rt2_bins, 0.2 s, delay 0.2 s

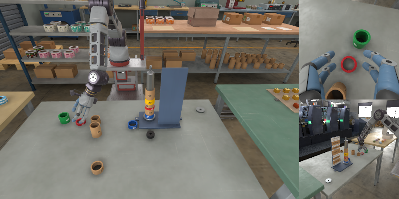R 916 -177 775, 18 -55 -82, -95 -31 0, 71, tips 18 -43 147, 18 44 146, -18 44 147, -18 -44 147. Base. Camera 1618 167 1368, -82 6 -57, 5 100 2

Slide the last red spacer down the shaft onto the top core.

0 131 125 114 128 128 128 110 128 128 128 128 128 128 128 128 128 128 128 128 128 128 128
